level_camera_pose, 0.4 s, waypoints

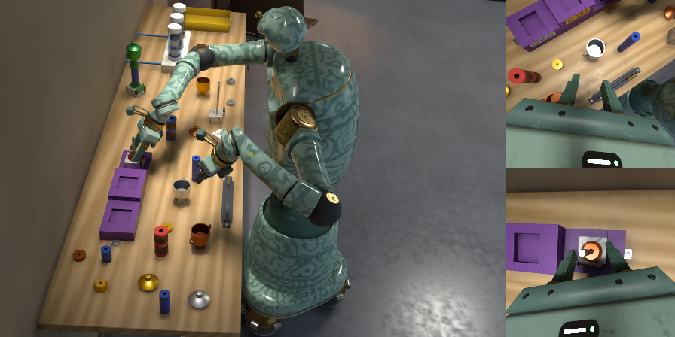R -292 1191 1492, -48 87 -14, -26 1 97, 54. L -45 1075 1262, -36 87 34, 69 0 72, 40. Base. Camera 1259, 6 63 77, 100 -9 0
R427798623452587486474501597054 L489769565464587534569500572040 B500500500

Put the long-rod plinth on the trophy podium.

R438782633452587487474501597054 L477768585464587534569500572040
